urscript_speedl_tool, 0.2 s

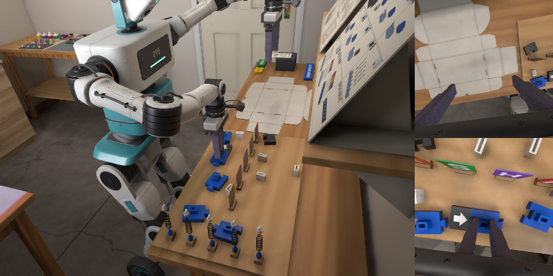R -9 660 867, 1 100 -1, -33 0 -94, 23. L 232 417 1199, 0 100 0, -37 0 -93, 128. Base. Camera 700, -5 56 83, 100 8 0

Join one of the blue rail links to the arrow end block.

speedl(in_tool([0.000, 0.002, 0.003, 0.00, 0.00, 0.00]), a=5) # right
rq_move(179) # right
speedl(in_tool([0.000, 0.000, 0.000, 0.00, 0.00, 0.00]), a=5) # left
rq_move(0) # left
set_base([0.000, 0.000, 0.00])
